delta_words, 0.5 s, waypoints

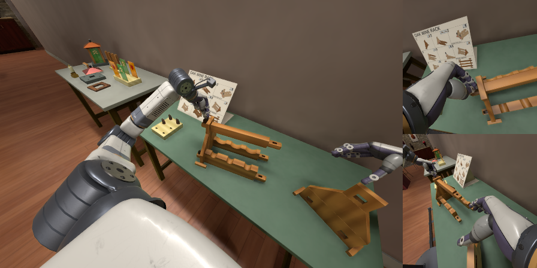R 477 369 240, -73 68 -9, -12 1 99, 91, tips 15 -6 124, 22 99 126, 4 100 125, -12 101 122, -27 99 105. L 21 384 530, 25 95 -16, -28 -9 -96, 0, tips 16 -42 124, 24 -50 125, 5 -53 127, -10 -43 56, -22 -42 51. Base. Head 40 44. Camera 1421, 0 69 72, 100 0 0

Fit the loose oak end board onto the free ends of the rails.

R right 54 down 13 near 62 tipnear 1 ccw 14 tipleft 3 close 1t500500500i500499500m500500500r500500500l500501500 L right 1 down 14 tipnear 1 tipleft 1t500486495i498506498m500511495r500500500l501501501 B500500500
